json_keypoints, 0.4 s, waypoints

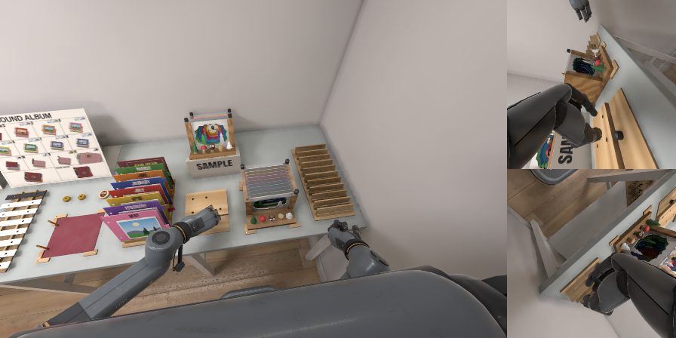R 301 -360 107, 56 -72 -40, 41 66 -63, 15, tips 16 31 123, 25 63 124, 6 62 124, -13 40 66. L 424 114 68, 62 0 -79, -22 96 -17, 12, tips 17 -27 124, 25 -66 125, 6 -44 75, -13 -40 67. Base. Head -8 55. Camera 122 -9 776, 57 -8 -82, -14 -99 0
{"right": {"points": [233.5, -272.8, 155.4, 293.4, -371.3, 117.9, 307.7, -348.1, 96.1], "thumb": [16.4, 31.1, 123.4], "index": [24.9, 62.6, 124.2], "middle": [5.6, 62.3, 124.3], "ring": [-13.1, 40.1, 66.5]}, "left": {"points": [349.9, 114.3, 162.1, 420.7, 129.2, 65.0, 427.5, 98.8, 70.6], "thumb": [17.1, -26.9, 123.9], "index": [25.2, -66.0, 124.6], "middle": [5.6, -44.2, 74.6], "ring": [-13.1, -40.3, 66.6]}, "base": [0.0, 0.0, 0.000], "head": [-0.138, 0.960]}

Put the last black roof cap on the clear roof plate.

{"right": {"points": [233.5, -273.5, 155.2, 293.4, -372.0, 117.6, 307.7, -348.8, 95.8], "thumb": [16.5, 31.4, 123.1], "index": [25.1, 62.7, 124.3], "middle": [5.6, 62.4, 124.2], "ring": [-13.3, 40.2, 66.0]}, "left": {"points": [352.0, 134.5, 132.4, 425.8, 149.3, 37.6, 432.0, 118.8, 42.9], "thumb": [17.2, -27.0, 123.9], "middle": [5.6, -44.2, 74.1], "ring": [-13.3, -40.3, 66.7]}, "base": [-0.1, 0.0, 0.000]}
